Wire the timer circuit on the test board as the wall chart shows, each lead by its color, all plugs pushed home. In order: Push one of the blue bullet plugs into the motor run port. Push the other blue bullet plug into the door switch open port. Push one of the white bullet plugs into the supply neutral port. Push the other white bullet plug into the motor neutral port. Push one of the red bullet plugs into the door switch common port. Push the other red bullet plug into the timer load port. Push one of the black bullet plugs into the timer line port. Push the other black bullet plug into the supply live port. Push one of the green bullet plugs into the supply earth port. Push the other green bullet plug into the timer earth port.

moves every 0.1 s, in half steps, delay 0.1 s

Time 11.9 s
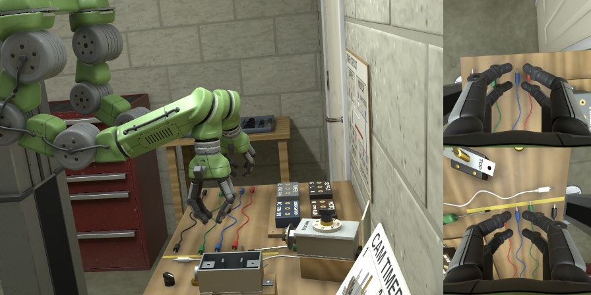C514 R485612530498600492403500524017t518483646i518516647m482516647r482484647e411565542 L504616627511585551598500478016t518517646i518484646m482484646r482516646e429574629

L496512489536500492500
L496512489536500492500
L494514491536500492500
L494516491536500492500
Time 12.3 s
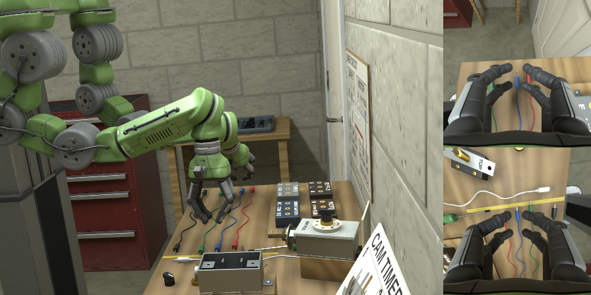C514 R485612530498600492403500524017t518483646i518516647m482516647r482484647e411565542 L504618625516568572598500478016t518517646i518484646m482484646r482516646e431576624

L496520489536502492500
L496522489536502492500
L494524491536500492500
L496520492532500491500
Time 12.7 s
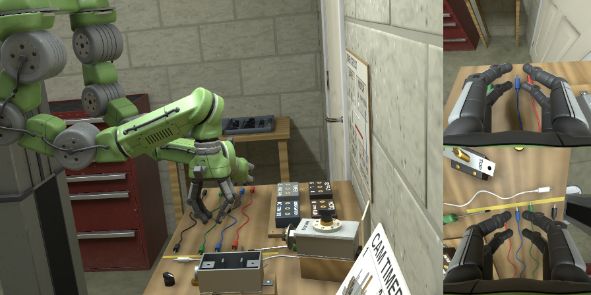C514 R485612530498600492403500524017t518483646i518516647m482516647r482484647e411565542 L503622623519545587598501478016t518517646i518484646m482484646r482516646e435577617

L496512495519500494500
hold
hold
hold
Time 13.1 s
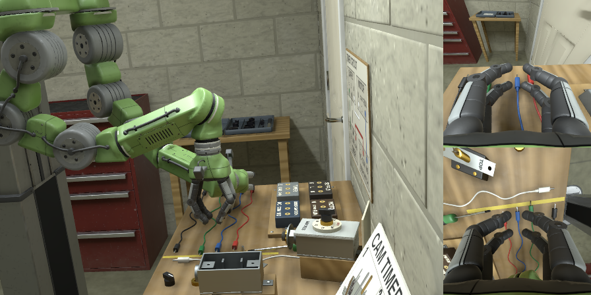C514 R485612530498600492403500524017t518483646i518516647m482516647r482484647e411565542 L503624622520534592598500478016t518517646i518484646m482484646r482516646e437577614

L500512503500498500500
L503526502500496500500
L503526502497496500500
L502516501497498500500
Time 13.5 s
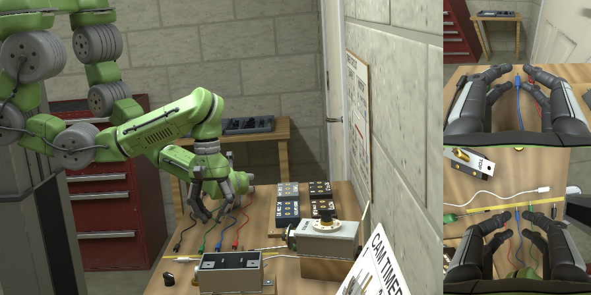C514 R485612530498600492403500524017t518483646i518516647m482516647r482484647e411565542 L503626623519533592598500480016t518517646i518484646m482484646r482516646e438576613

L499506502
L496504502
Lr500501500
hold
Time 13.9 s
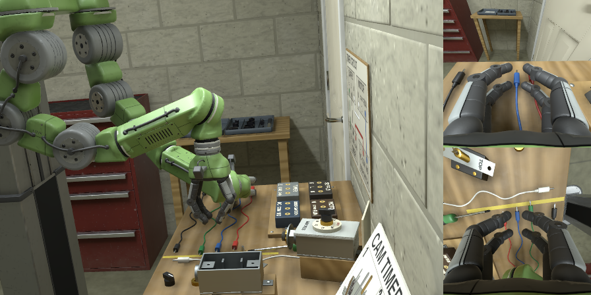C514 R485612530498600492403500524017t518483646i518516647m482516647r482484647e411565542 L503628623518534592598500481016t518517646i518484646m482484647r482516646e440576612

hold
hold
L497502500t500497500i500503500m500503500r500498500
Lt500495500i500505500m500505500r500496500
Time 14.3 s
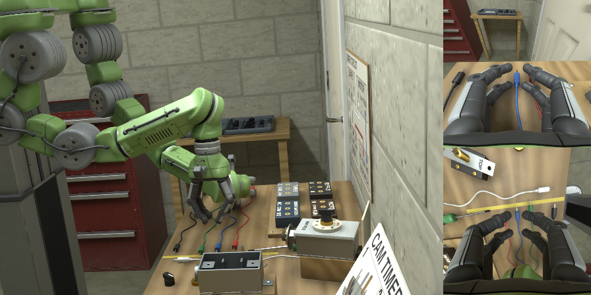C514 R485612530498600492403500524017t518483646i518516647m482516647r482484647e411565542 L503628623518534592598500481016t518517647i518484646m482484647r482516646e440576612

hold
Lt500495500i500505500m500506499r500495500
Lt500495500i500505500m500507499r500495500
Lt500495500i500505500m500507499r500495500
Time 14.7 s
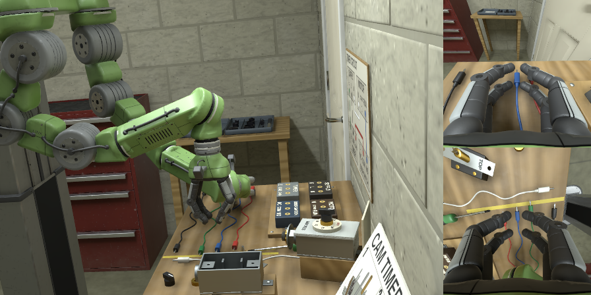C514 R485612530498600492403500524017t518483646i518516647m482516647r482484647e411565542 L503628622518534592598500481005t518511647i518490647m482486647r482512647e440576612

Lt500495500i500505500m500507499r500495500
Lt500495500i500505500m500507499r500495500
L498502503497500500500t500495500i500506500m500507499r500494500
L498490506484498501500t500494500i500507500m500502499r500499500
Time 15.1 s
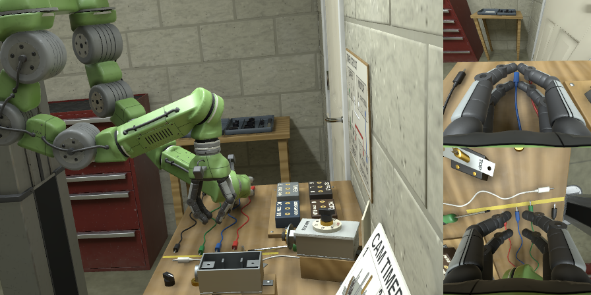C514 R485612530498600492403500524017t518483646i518516647m482516647r482484647e411565542 L503628622518534592598500481000t518506647i518493648m482489648r482509647e439576612

L498476509472494501500t500496498i500506497m500507497r500494497
L500470507464494501500t500491495i500514493m500514494r500487494
L498474503463494503500t500486492i500521488m500521490r500479490
L496478499463496503500t500483491i500524487m500525488r500476488
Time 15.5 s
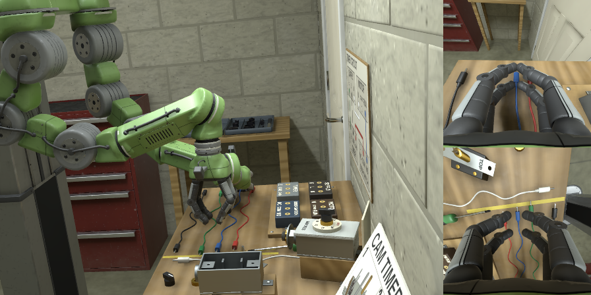C514 R485612530498600492403500524017t518483646i518516647m482516647r482484647e411565542 L503624623515553584599498484000t518505647i518494648m482490647r482508647e435576619

R497500500497500500500 L497482498466494502500
R499504504485500504500 L498486496465494504500
R501508508471500509500 L498486496465494504500t500484492
R502508511463500510500 L498488496463494503500
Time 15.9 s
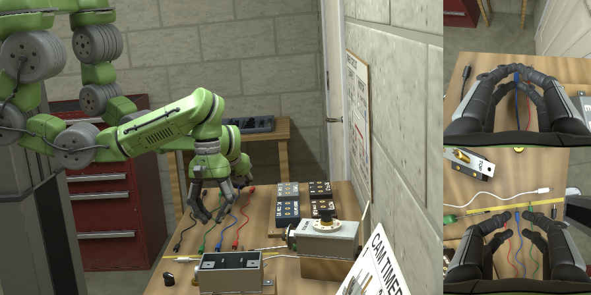C514 R485612530496599485403500524017t518483646i518516647m482516647r482484647e412564543 L503622622510573567599497488000t518504647i518494648m482491647r482507647e433574624

R500508513461500509500 L498488496463494503500
R499510512461500509500 L498488496463496503500
R500512510461500509500 L496490495464496501500
R500512510463500510500 L495492494466494502500
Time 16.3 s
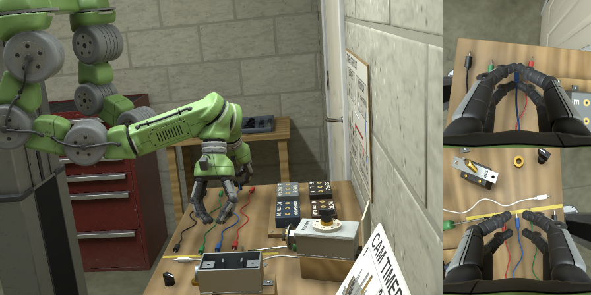C514 R485615531489590458403500525017t518483646i518516647m482516647r482484647e417563547 L503620620507589546600496493000t518504647i518494648m482491647r482507647e431572629

R499512512463500510500 L496492495465494504500
R502514511464500508500 L498492493463494503500
R502516511464500508500 L498492493463494503500
R500516513463500510500 L496492492465494504500
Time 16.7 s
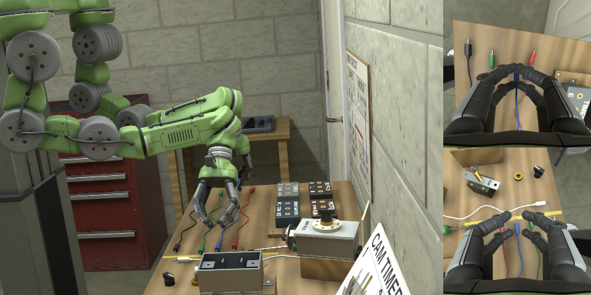C514 R486617533483575436403500525017t518483646i518516647m482516647r482484647e423563552 L502619618504598522600496498000t518504647i518494648m482491647r482507647e429571633

R499516512461500509500 L495492494465496504500
R500520510462500507500 L496492492463496503500
R500522510464500508500 L496494492466496502500
R500524510463500510500 L496496495479496502500
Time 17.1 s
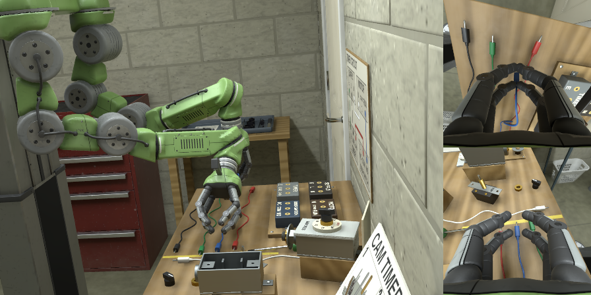C514 R486621535479553418403500525017t518483646i518516647m482516647r482484647e433563559 L502617615501600496600499502000t518504647i518494648m482491647r482507647e427570636

R500524510466500509500 L497498498492498501500
R499514504479500505500
R497504500
hold
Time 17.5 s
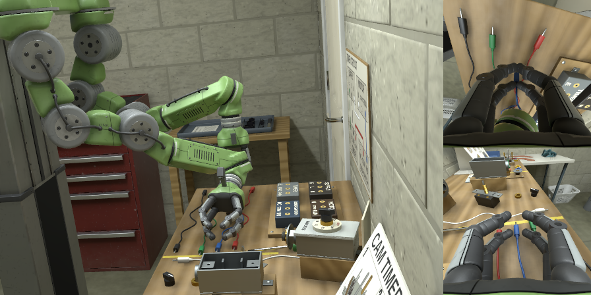C514 R487624536476533409403500525017t518483646i518516647m482516647r482484647e441564565 L502617615500599489600500503000t518504647i518494648m482491647r482507647e427570637

hold
hold
hold
R500500500
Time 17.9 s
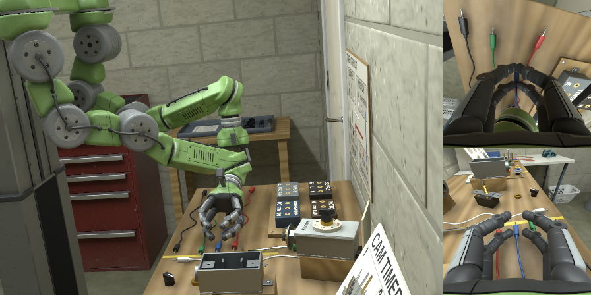C514 R486624536476534409403501525017t518483646i518516647m482516647r482484647e440564565 L501617615501599489600500503000t518504647i518494648m482491647r482507647e427570637

hold
hold
hold
hold
hold
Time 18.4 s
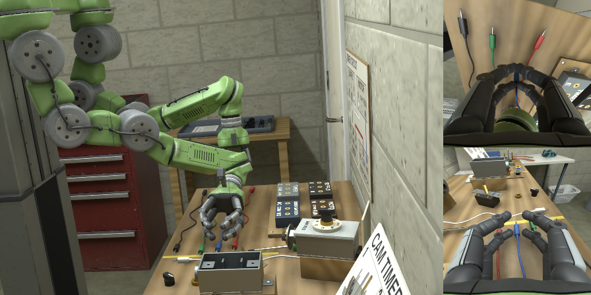C514 R486624536476534409403500525017t518483646i518516647m482516647r482484647e441564565 L501617615501599489600500503000t518504647i518494648m482491647r482507647e427570637

hold
hold
R498512499500492500500
R498524496502488501500
R498524496502490501500
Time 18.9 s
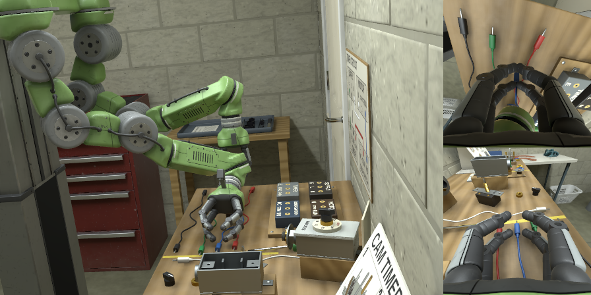C514 R486627536480534408402500521017t518483646i518516647m482516647r482484647e438566564 L501617615500599489600500503000t518504647i518494648m482491647r482507647e427570637

R498516499500496500500
Rr500499500
hold
hold
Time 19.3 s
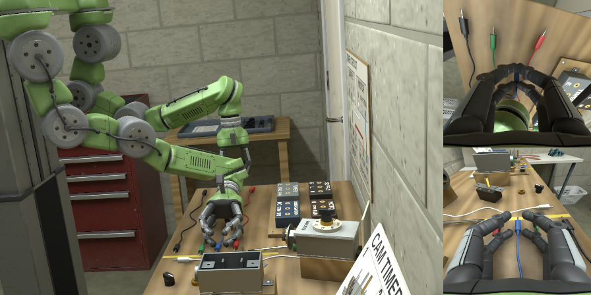C514 R487628536482534408402500519017t518483646i518516647m482516646r482485646e438568564 L501617615501599489600500503000t518504647i518494648m482491647r482507647e427570637

hold
hold
Rr500498501
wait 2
Rt500502500i500497500m500497500r500501500
Rt500504500i500495500m500495500r500504500
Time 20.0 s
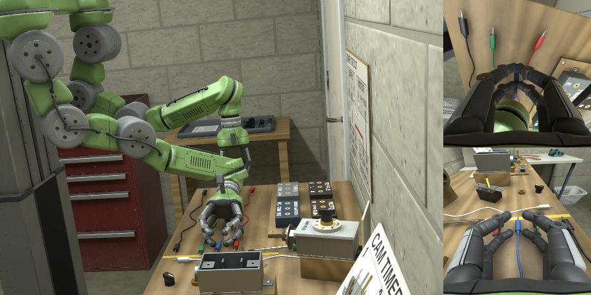C514 R487628536482534408402500519017t518483646i518516647m482517647r482485646e438568564 L501617615501599489600500503000t518504647i518494648m482491647r482507647e427570637

hold
Rt500504501i500495500m500494500r500505500
R497504498t500504500i500495500m500493499r500506499
Rt500504500i500495500m500492499r500507499
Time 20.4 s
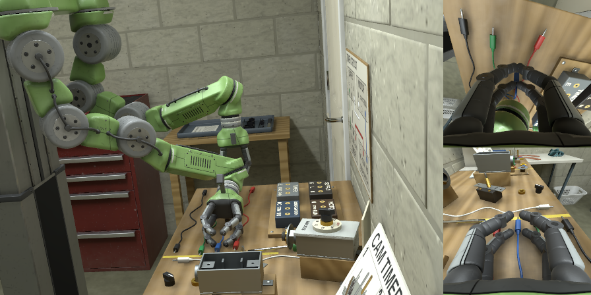C514 R487628536482534408402500519006t518489647i518510647m482516648r482487647e439568565 L501617615501599489600500503000t518504647i518494648m482491647r482507647e427570637

Rt500505500i500495500m500492499r500507500
Rt500505500i500495500m500492499r500505500
R498502496t500505500m500491498r500505500
R500492497m500490498
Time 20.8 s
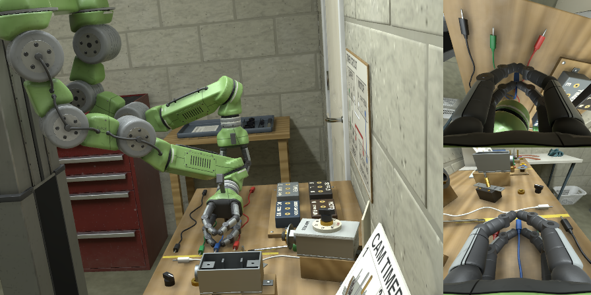C514 R486628536482534408402499519000t518493647i518507648m482514648r482493647e438567565 L501617615501599489600500503000t518504647i518494648m482491647r482507647e427570637

R500480500m500493498r500502499
R500464510t500505497i500491496m500491496r500508496
R499458519t500510496i500484493m500484493r500516493
R499468514t500515493i500478489m500478489r500522489
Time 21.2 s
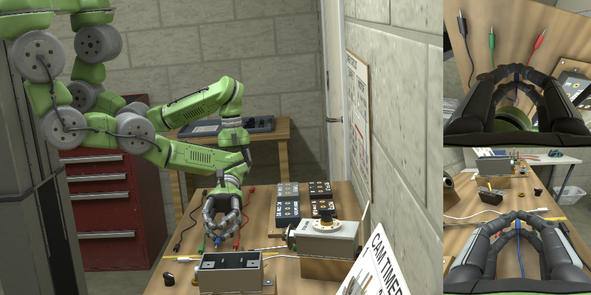C514 R487622538482535408402500519000t518494647i518506647m482510648r482493647e438563565 L501617614500599489600500503000t518504647i518494648m482491647r482507647e427570637

Rt500515492i500477488m500477488r500523488
hold
hold
hold
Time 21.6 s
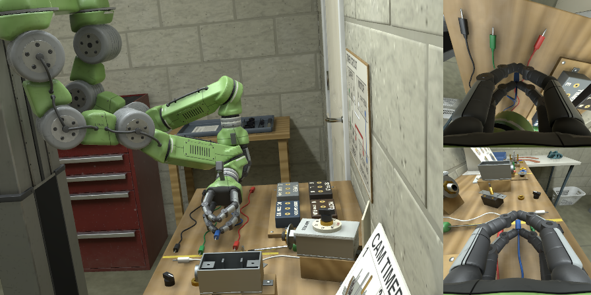C514 R487620539482534408402500519000t518495647i518505647m482510648r482494647e438562565 L501617615501599489600500503000t518504647i518494648m482491647r482507647e427570637

Rt500514493
hold
hold
hold
hold
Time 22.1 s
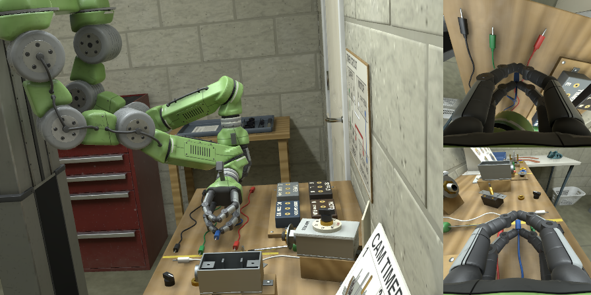C514 R487621539482534408402500519000t518495647i518505647m482510648r482494647e438562565 L501617615501599489600500503000t518504647i518494648m482491647r482507647e427570637

hold
hold
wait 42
R500482497513506492500e486502485
R504466495525512483500e476498472
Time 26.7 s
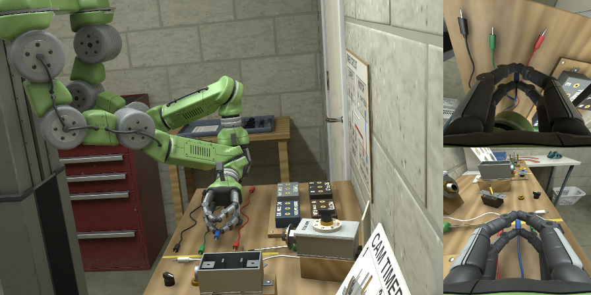C514 R487620539481535408402500520000t518495647i518505647m482510648r482494647e438562565 L501617615500599489600500503000t518504647i518494648m482491647r482507647e427570637

R505458494530514480500
R502460494530514483500
R502460494530516483500
R505460496529516481500 L499496494500498500500
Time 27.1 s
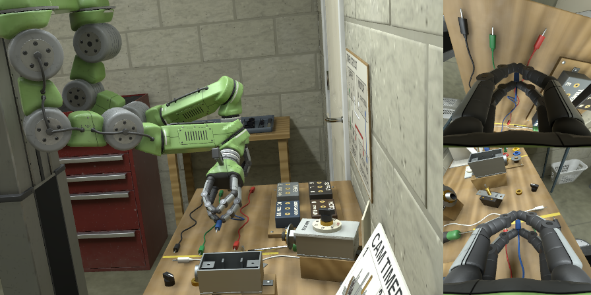C514 R488612538479559422406508532000t518495647i518505647m482510648r482494647e431560558 L501617615501599489600500503000t518504647i518494648m482491647r482507647e427570637

R506462495529516481500 L502484467498484499500
R506462495529516481500 L505468436495470496500
R508464493530516480500 L505458419494462495500
R512466494531516481500 L505458416495462496500
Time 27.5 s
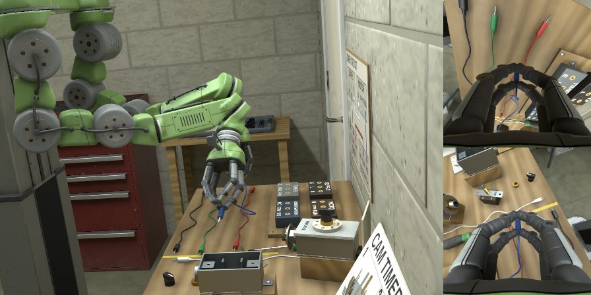C514 R490605538480575437411512543000t518495647i518505647m482510648r482494647e429557554 L502613606504599488598499518000t518504647i518494648m482491647r482507647e428568635

R519468491530514483500e500484480 L512460417494462498500e511488486
R523472492529514481500e505488479 L523462415492462497500
R530474493530516480500 L542464417492464497500
R538478493530516480500 L557466420494466498500
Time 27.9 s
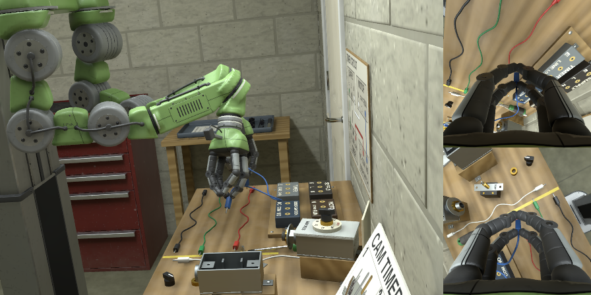C514 R495599537487591460419513557000t518495647i518505647m482510648r482494647e429555549 L508604586510598485588498547000t518504647i518494648m482491647r482507647e435563628

R544480491529514481500e524498481 L569472427495470496500
R547484490530514483500e524490478 L577476433495472496500
R549484491531516481500e523488475 L581478438495476496500
R548484493530516480500 L582478439495476496500
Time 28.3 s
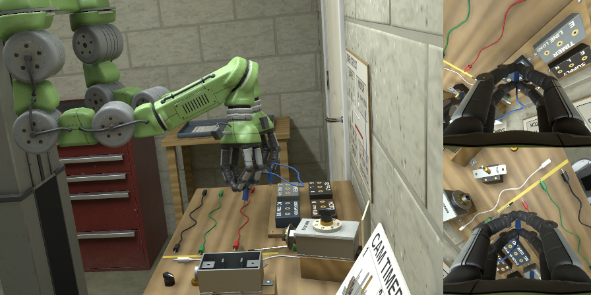C514 R506596535496598482428509568000t518495647i518505647m482510648r482494647e434554544 L524599571514598485577499564000t518504647i518494648m482491647r482507647e450556617

R545486493530514480500 L584482440495476496500
R541492495530514480500 L584488440496476495500
R535504496530516480500 L578510438496476495500
R526512499529514481500 L567528440495476494500
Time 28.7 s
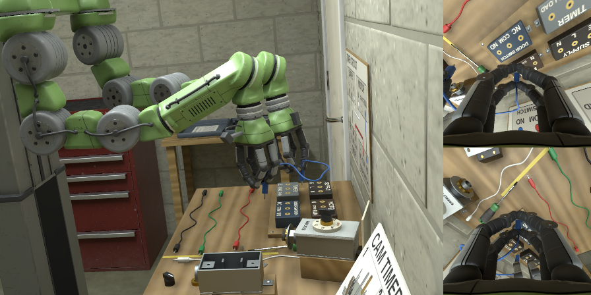C514 R516595535509600504437503577000t518495647i518505647m482510648r482494647e437558539 L542598557518597486564499577000t518504647i518494648m482491647r482507647e465545606

R513508500520508487500 L548540451496480495500
L529538467495484496500
L511524486
hold
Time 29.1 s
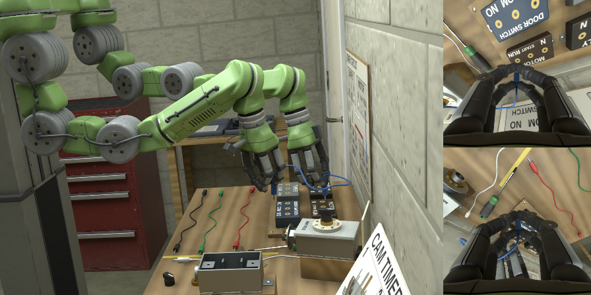C514 R518596534515598512440500580000t518495647i518505647m482510648r482494647e437562537 L549605549521597487554500584000t518504647i518494648m482491647r482507647e470540600

R496498505
L499500504
hold
hold
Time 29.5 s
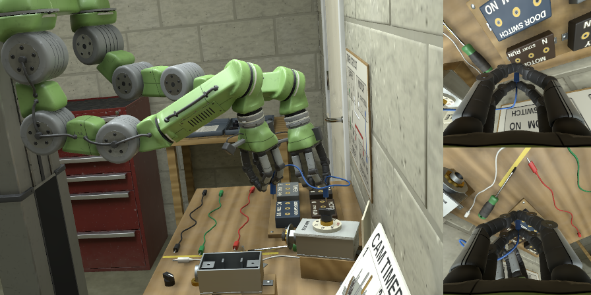C514 R518596535515598512440500580000t518495647i518505647m482510648r482494647e437562537 L549605549521597486555500584000t518504647i518494648m482491647r482507647e471541600

hold
hold
L495498506
R496498505
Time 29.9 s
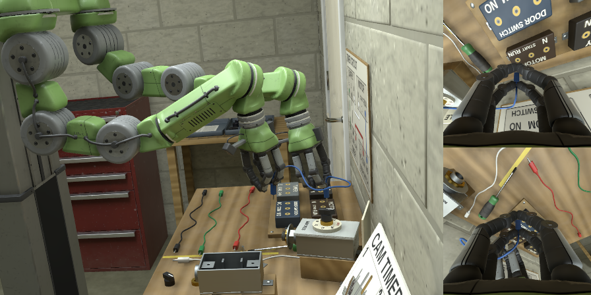C514 R518596535515598512440500580000t518495647i518505647m482510648r482494647e437562537 L549605549521597486555500584000t518504647i518494648m482491647r482507647e471541600

hold
hold
hold
hold
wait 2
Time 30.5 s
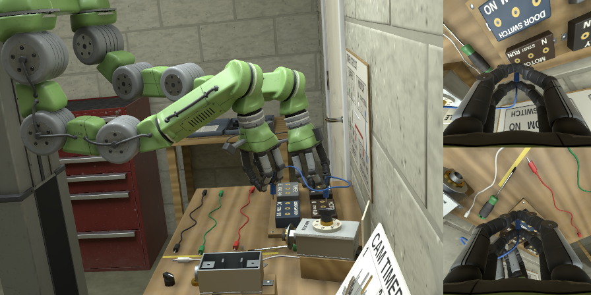C514 R518596535515598512440500580000t518495647i518505647m482510648r482494647e437562537 L549606550521597486555500584000t518504647i518494648m482491647r482507647e471541600

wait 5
L490514507498500496500
L483528513498500493500
L485532514
L492520507
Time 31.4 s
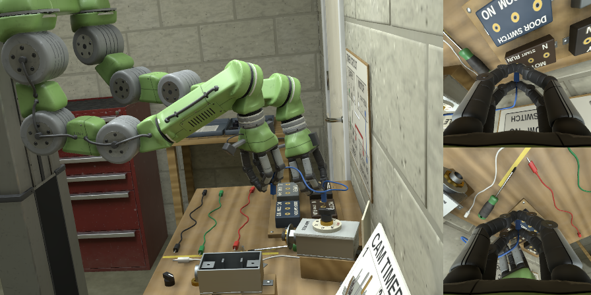C514 R518596535515598512440500580000t518495647i518505647m482510648r482494647e437562537 L548609551524596485555499584000t518504647i518494648m482491647r482507647e468546602

L498516503
L499514502
L499512502
L496512502
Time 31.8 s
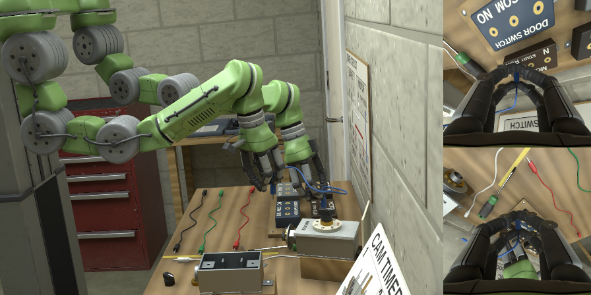C514 R518596535515598512440500580000t518495647i518505647m482510648r482494647e437562537 L548613551524596485555499584000t518504647i518494648m482491647r482507647e467548603

L495514504
L494518505
R499498502 L494516505
hold
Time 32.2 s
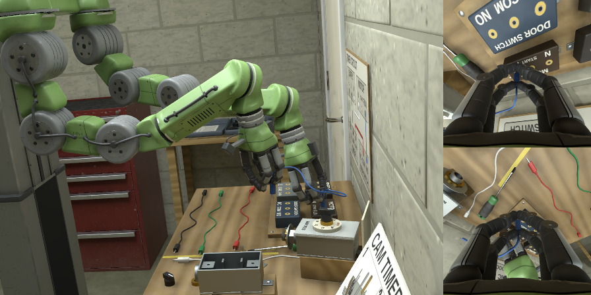C514 R518596535515598512440500580000t518495647i518505647m482510648r482494647e437562537 L547615551525596484555499584000t518504647i518494648m482491647r482507647e467549603

hold
hold
hold
hold
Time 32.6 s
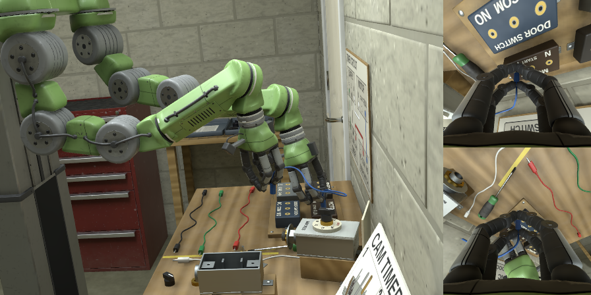C514 R518596535515598512440500580000t518495647i518505647m482510648r482494647e437562537 L547615551525596484555499584000t518504647i518494648m482491647r482507647e467549603

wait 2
L495520504
L492530504
L490538507
L488542509
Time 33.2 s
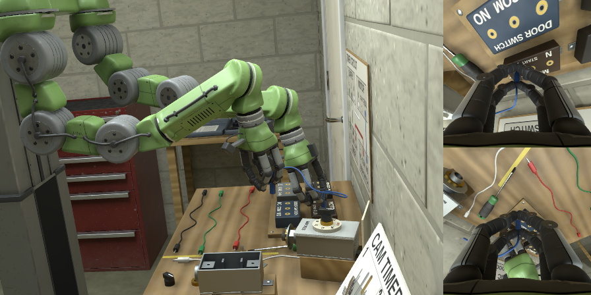C514 R517596535515598512440500580000t518495647i518505647m482510648r482494647e437562537 L547617551526595484554499584000t518504647i518494648m482491647r482507647e467550603

L490538507
Lm500523489
hold
hold
hold
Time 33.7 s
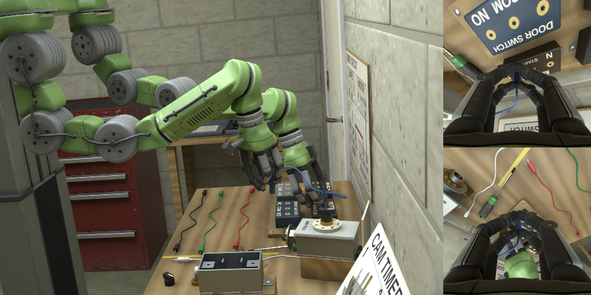C514 R517596535515598512440500580000t518495647i518505647m482510648r482494647e437562537 L548617551527595483554499584000t518504647i518494648m482492647r482507647e466551603

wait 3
L492520504
L496506502t500488494i500519490m500519491r500481491
L496500502t500499497i500506495m500507496r500494496
L496496502t500509499i500493498m500495499r500506499
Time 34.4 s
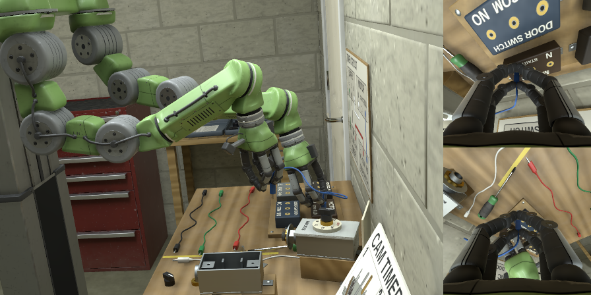C514 R518596535515598512440500580000t518495647i518505647m482510648r482494647e437562537 L548616551525595484554499584000t518504647i518494648m482491647r482507647e467550603

L496490502t500511500i500490500m500493500r500509500
L494476505502502501500i500490501m500492500r500510500
L479448515503510502500r500506501
R498498506500502500500 L466424529508518506500i500497500m500498500r500502500
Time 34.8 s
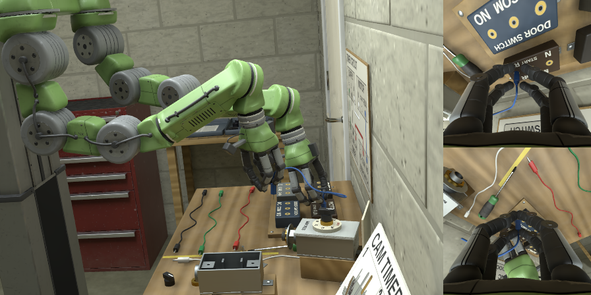C514 R518596535515598512440500580000t518495647i518505647m482510648r482494647e437562537 L547615551524596485555499584012t518514647i518487647m482486647r482514647e467549603

R509498522500512497500 L461428556510522507500
R520500540502524494500 L461446580510522507500
R528502550502530494500 L464468595510520507500
R528504553502530494500 L468476601510518507500
